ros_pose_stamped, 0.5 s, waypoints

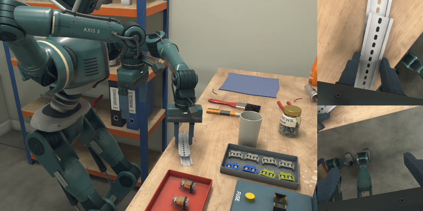R 401 -264 186, 0 0 -100, 0 -100 0, 110. L 523 -152 30, 4 -10 -99, -94 -33 0, 34. Camera 760 -1007 576, -32 84 -43, 93 36 0
right_pose: {position: {x: 0.4010, y: -0.2643, z: 0.1856}, orientation: {x: -1.000, y: 0.000, z: 0.000, w: 0.000}}
right_gripper: {position: 0.1100}
left_pose: {position: {x: 0.5226, y: -0.1522, z: 0.0302}, orientation: {x: 0.814, y: -0.578, z: 0.044, w: 0.028}}
left_gripper: {position: 0.0338}

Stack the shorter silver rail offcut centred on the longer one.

right_pose: {position: {x: 0.4009, y: -0.2643, z: 0.1858}, orientation: {x: -1.000, y: 0.000, z: 0.000, w: 0.000}}
left_pose: {position: {x: 0.5225, y: -0.1515, z: 0.0200}, orientation: {x: 0.814, y: -0.578, z: 0.044, w: 0.028}}
left_gripper: {position: 0.0003}
